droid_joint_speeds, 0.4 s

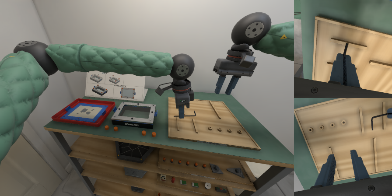R joints 133 76 -104 131 -63 103 -107, 494 -372 179, 0 3 -100, 28 96 3, 30. L joints 107 12 -89 117 107 -77 -2, 491 -212 75, -5 -16 -99, 96 -29 0, 3. Torso joints 456. Base. Camera 148 -17 379, 85 -11 -51, -13 -99 0

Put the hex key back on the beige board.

[0.00, 0.00, 0.01, 0.00, -0.01, 0.04, 0.00, 0.72, 0.05, -0.20, -0.21, -0.05, -0.06, -0.12, 0.09, 1.00, -0.001, 0.000, 0.000, 0.000]
